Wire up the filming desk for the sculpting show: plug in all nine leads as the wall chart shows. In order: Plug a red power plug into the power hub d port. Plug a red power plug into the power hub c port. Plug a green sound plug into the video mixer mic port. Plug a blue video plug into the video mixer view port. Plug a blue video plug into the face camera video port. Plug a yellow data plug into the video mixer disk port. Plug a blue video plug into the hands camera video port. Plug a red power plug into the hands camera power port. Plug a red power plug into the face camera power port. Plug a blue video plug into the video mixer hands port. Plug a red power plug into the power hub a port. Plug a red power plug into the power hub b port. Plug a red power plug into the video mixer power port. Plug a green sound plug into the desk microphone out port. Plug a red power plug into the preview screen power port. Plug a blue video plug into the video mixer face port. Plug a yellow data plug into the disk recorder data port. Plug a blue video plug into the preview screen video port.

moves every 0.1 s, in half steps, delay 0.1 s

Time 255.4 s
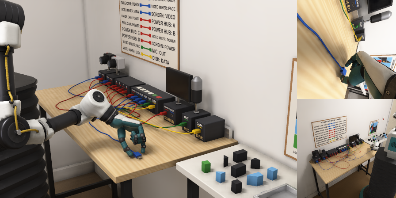C518 R482640558528583451587500549019t515523624i515570626m507543574r490541566l479540559e392601513

hold
Rt500503500i500496500
R500498502t500510500i500494500
Rt500504500i500494500
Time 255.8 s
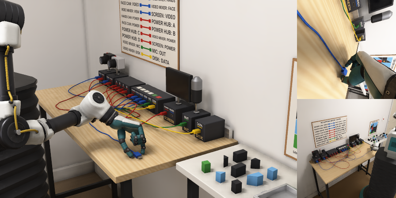C518 R482641558528583451587500549016t515525624i515569626m507543574r490541566l479540559e392601513

Rt501504500i501494500
Rt501500500i501497500
Rt501506499i501493498m500500499r500500499
R498498502t501510498i502489497m500500497r500500497l500500497
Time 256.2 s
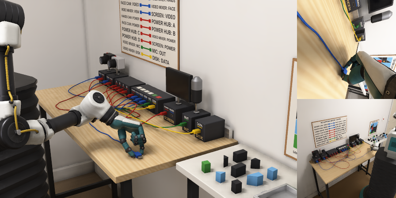C518 R482641558528583451587500549009t515530624i515564626m507544574r490541566l479540559e392601513

R499478504498498500500t501507498i501493498
R501452508500494500500m500500497r500500497
R506432521500478500500m500500497r500500497l501501498
R505428532500460500500m500500497l501501498
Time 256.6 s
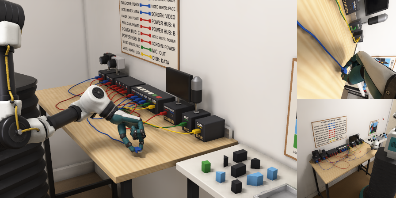C518 R482635559530583452585500552007t515531624i516562625m507544570r490540562l479540556e393600512

R507434541500448500500m500500497r500500497l500501498
R510448547500444502500t501508498i501493498m500500497r500501497l500500498
R513462551500444502500t501509498i501492498m500500497l500500498
R515470554500442502500t501511497i501490497m500500497r500501498l500501498
